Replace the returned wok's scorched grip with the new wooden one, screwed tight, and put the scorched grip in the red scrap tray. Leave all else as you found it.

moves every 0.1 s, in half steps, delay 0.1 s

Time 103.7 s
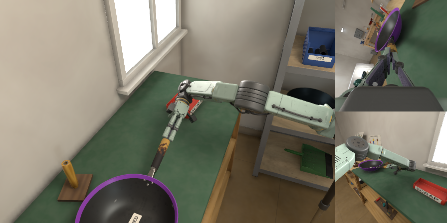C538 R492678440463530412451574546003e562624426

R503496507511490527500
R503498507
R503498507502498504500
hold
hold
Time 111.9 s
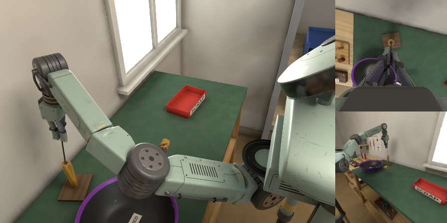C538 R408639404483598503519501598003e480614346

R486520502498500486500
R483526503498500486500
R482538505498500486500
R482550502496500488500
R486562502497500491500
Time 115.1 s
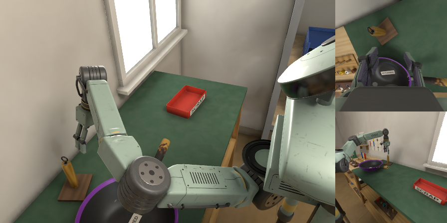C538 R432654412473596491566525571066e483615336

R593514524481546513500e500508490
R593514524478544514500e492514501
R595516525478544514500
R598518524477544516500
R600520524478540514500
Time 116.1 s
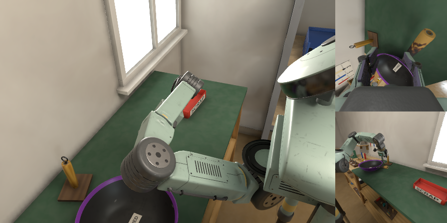C538 R482664424440579488580560496066e482609351

R572526516491512503500e495492570
R549518510496506502500
R531512505
R516506501
R508504503
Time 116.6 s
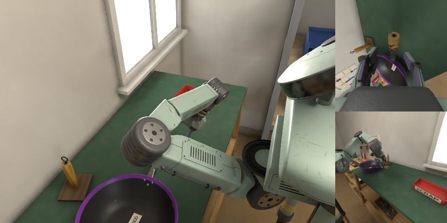C538 R496669427436576489577562486066e482607362

R503502502498500499500
hold
hold
R496506499500500500487
R491512499
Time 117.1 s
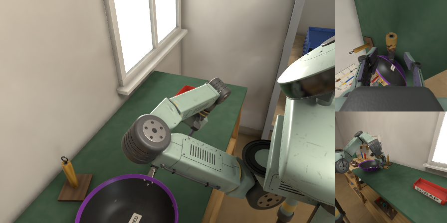C538 R497669427437577488577562486066e482607363

R482524497
R475534497501502498500
R469544495
R467546494
R472538495
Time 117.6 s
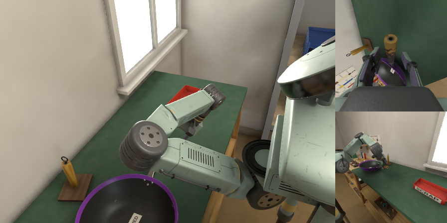C538 R491678426437577489578561485053e479612360

R481524496500502500465
R490514498
R494508498
R496504499
hold
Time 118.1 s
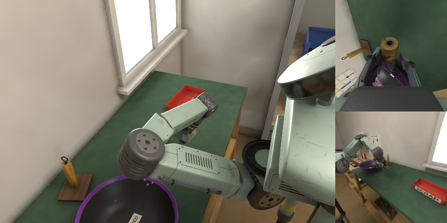C538 R487683425437577489578561485036e478614358

hold
hold
hold
R503500507
R507496515
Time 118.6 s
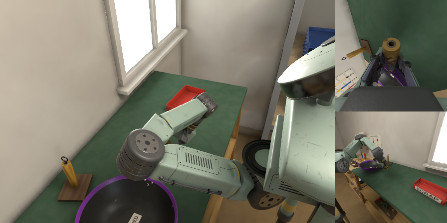C538 R487683425437577489578561485030e478614358

R512490528
R517486541
R523482555503498500500
R527480565506496499500
R530480579513486495500
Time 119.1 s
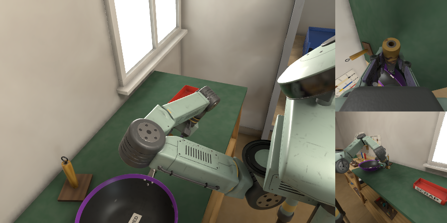C538 R491679435438577489578561486030e479612371

R530484587526472491500e503510573
R525490586535462485500
R521496575537458485500
R516498567537456485500
R516498565536454484500
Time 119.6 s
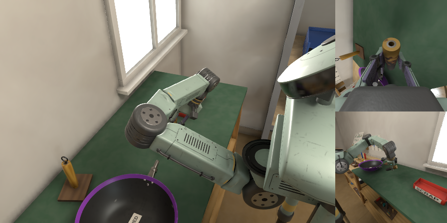C538 R498677456448585493582552524030e480615386

R514500561534454482500
R513502558533452481500
R513502555530452482500
R512502557530452482500
R511502554528450481500
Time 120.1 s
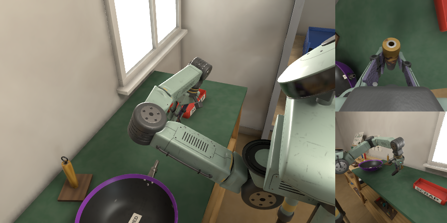C538 R501677471464593500569527568030e480620392

R511504554527448479500
R511504554525448478500
R509504553523450477500
R509502553523448477500
R509504553520448478500
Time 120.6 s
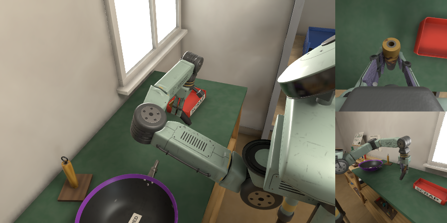C538 R504678485481598508533499594030e480625398

R511504554517448475500
R511506554517448473500
R511504554516448474500
R511504554514448473500
R512504557512448472500
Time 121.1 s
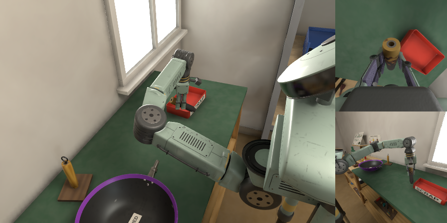C538 R507679499497598517484482597030e480631404

R512504557511450471500
R513504558509448470500
R514504561507448469500
R514506564505450469500
R515506566503454471500
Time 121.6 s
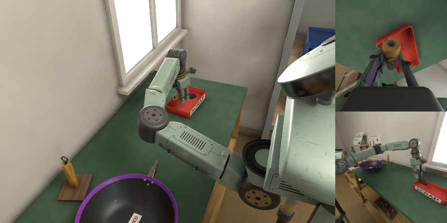C538 R509680512511596526442485580030e482636410

R514506561503464475500
R514504554504472481500
R513502541502482490500
R509500528502492494500
R506500516501498498500
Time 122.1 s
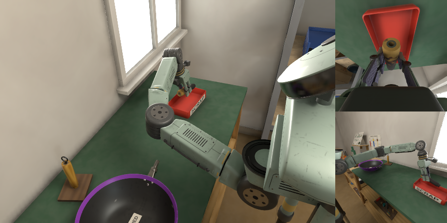C538 R513681528522592532419498558030e488640420

R501500508
hold
hold
hold
R500506500
R499514502
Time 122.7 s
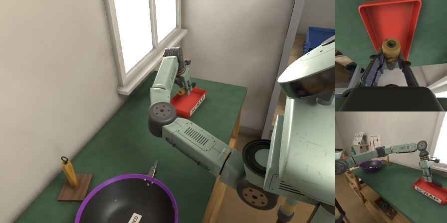C538 R514681529522592533419499558030e488640421

R500526503
R500536503
R500550503500502500500
R499556504
R499558504500504500500
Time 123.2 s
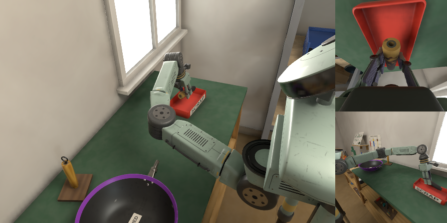C538 R514690530522592533419499559030e488646421

R501550506
R500536503
R500522500500500500512
R498512499
R500506500
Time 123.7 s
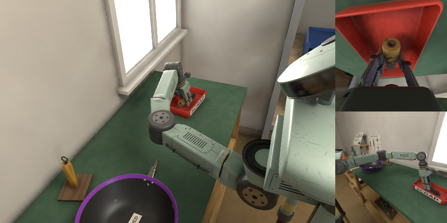C538 R514700531523592532420499560033e488650422

R500504500
hold
hold
hold
hold
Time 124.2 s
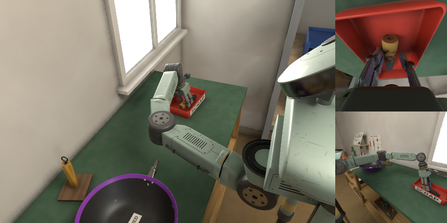C538 R514701531523592532420499560042e488650421

R500492500
R500482500
R500466500
R498452499500500500524
R487434484501504506500
R472428466500508514500
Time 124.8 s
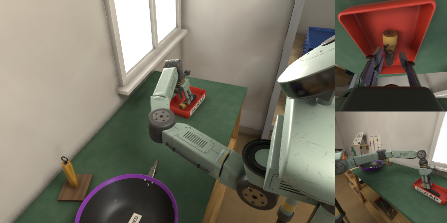C538 R513693530523592532420499560044e488645421

R454434441500514524500
R441454424498520530500
R430472415497522532500e464466429
R428478411496522534500e467470425
R428484408493522534500
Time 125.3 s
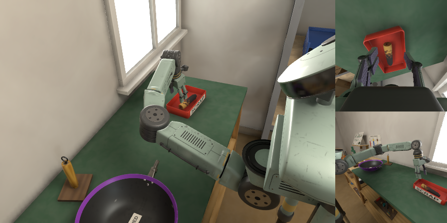C538 R500680513505595530432481571066e480635405

R429486406492524533500
R427492405490522532500
R426494407489522534500
R426496407489522534500
R428496408487522532500
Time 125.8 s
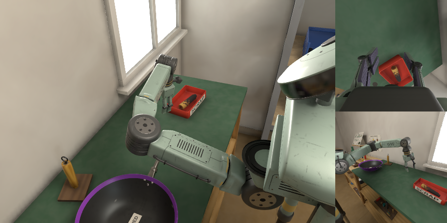C538 R482677490482595525455470584066e475627384

R427496405485520531500
R427496405485520529500e492496421
R429498406485518529500e489516422
R428498408483518527500e496510419
R427498405483516527500
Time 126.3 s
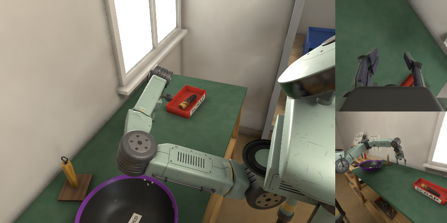C538 R463677465460590519480472594066e473626362

R427496405484516526500
R427498402483516525500e515492413
R429498406481514523500e508520418
R427498405482512522500e512526420
R427496405485512521500e522514416
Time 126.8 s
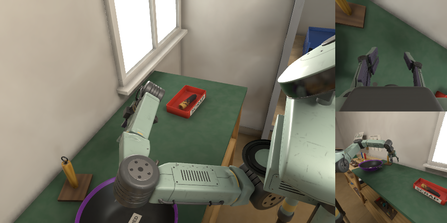C538 R444676441444582513499484599066e476627340

R427492402485510521500e532498415
R429492402485508519500e535498422
R428492404487508515500
R432492406489506512500
R443492421493504510500
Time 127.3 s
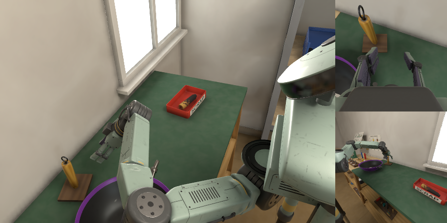C538 R426674416432573509509497600066e485628320

R456492440
R470494459498500503500
R481496475
R490498486
hold
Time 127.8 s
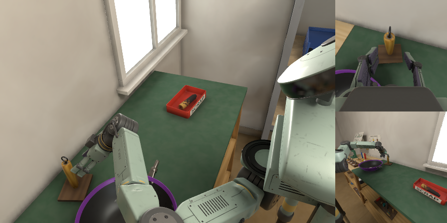C538 R417673403430571507511500599066e490628313

R498500499
hold
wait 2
R496504499500500500486
R490508500
R482518502
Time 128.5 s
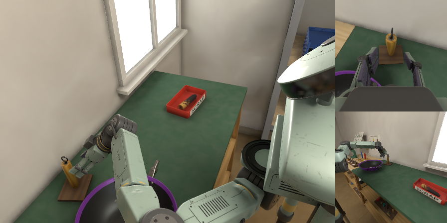C538 R416673403430571507510500599062e490629313

R476526503
R468534504
R463538504
R462538505500502500500
R463536504
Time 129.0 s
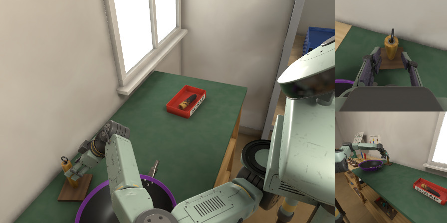C538 R408681404430571507510500599052e486634316

R472528502
R482518502500500500466
R492510501
R494506501
R496504499
